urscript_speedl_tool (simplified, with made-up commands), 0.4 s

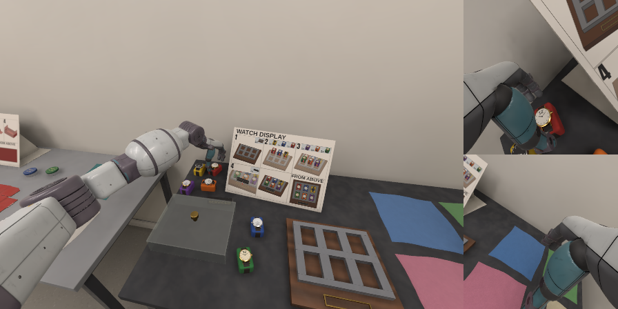R 700 308 231, 0 100 0, 17 0 98, 119, tips 21 -13 152, 30 130 154, 6 130 155. L -84 584 761, 1 100 0, -53 0 -85, 82, tips 21 -8 153, 30 -110 155, 6 -110 154. Base. Head 10 35. Camera 1486, 0 57 82, 100 0 0

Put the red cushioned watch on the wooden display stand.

right: speedl(in_tool([0.000, 0.000, 0.000, 0.00, 0.00, 0.00]), a=5)
right: rq_move(0)
right: set_thumb([0.000, 0.000, 0.000])
right: set_index([0.000, 0.000, 0.000])
right: set_middle([0.000, 0.000, 0.000])
left: speedl(in_tool([-0.001, 0.000, 0.056, 0.00, 0.00, -0.02]), a=5)
left: rq_move(79)
left: set_thumb([0.000, 0.013, 0.000])
left: set_index([0.000, -0.004, 0.000])
left: set_middle([0.000, 0.000, 0.000])
set_base([0.000, 0.000, 0.000])
set_head([0.00, 0.00])
